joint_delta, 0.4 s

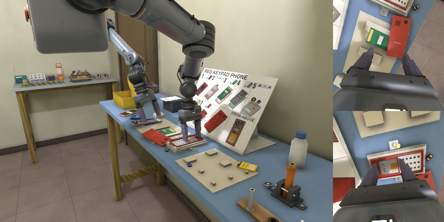R joints 69 -6 -110 55 -73 -12 66, 460 -6 972, -1 -17 -99, -100 2 0, 60. L joints 80 54 -125 121 -31 -26 -118, 355 186 1029, 20 -28 -94, -96 -23 -13, 80. Torso joints 671. Base. Camera -99 -756 1382, 47 83 -30, 86 -50 -2

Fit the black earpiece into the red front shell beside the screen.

R520589519696525466475470 B500500500
